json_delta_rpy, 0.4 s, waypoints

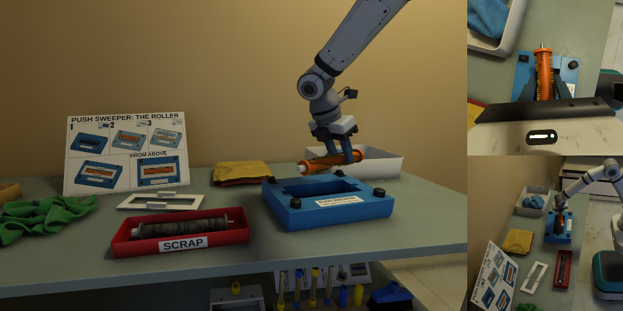R 576 -55 149, 3 -48 -88, -99 -15 4, 40. Base. Camera 107 379 316, 93 -24 -27, -26 -97 -3

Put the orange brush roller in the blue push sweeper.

{"arm": {"position": {"x": 0.3, "y": 21.5, "z": -37.2}, "rotation": {"roll": 1.7, "pitch": -1.4, "yaw": -12.1}, "grip": 0.00}, "base": {"forward": 0.1, "left": 0.0, "turn_left": 0.0}}
